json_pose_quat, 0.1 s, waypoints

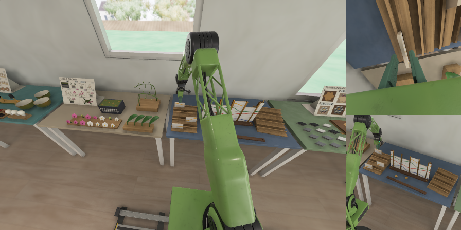R 936 233 890, 0 0 -100, -100 -1 0, 28. Base. Camera 21 204 1588, 71 8 -70, 11 -99 0
{"arm": {"position": [0.936, 0.233, 0.890], "rotation": [0.001, 0.709, -0.705, 0.000], "gripper": 0.028}, "base": [0.000, 0.000, 0.000]}

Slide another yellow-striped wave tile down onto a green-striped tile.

{"arm": {"position": [0.936, 0.233, 0.875]}}
